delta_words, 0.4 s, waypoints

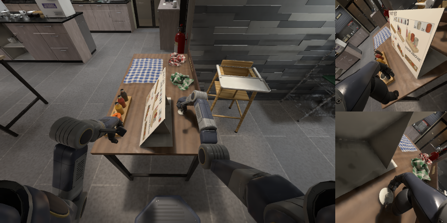R 101 633 569, 0 100 0, -44 0 90, 39, tips 15 20 124, 24 74 125, 6 74 125, -10 40 66, -22 39 60. L -219 468 271, 0 100 0, -1 0 -100, 40, tips 15 -19 124, 24 -74 126, 7 -75 125, -10 -40 66, -22 -39 60. Base. Head 0 49. Camera 1460, 0 75 66, 100 0 0

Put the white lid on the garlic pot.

R left 1 close 13t500506500i500493500m500492500r500500500l500500500 L right 0 close 1t500499500i500500500m500500500r500500500l501500500 B500500500 E500500
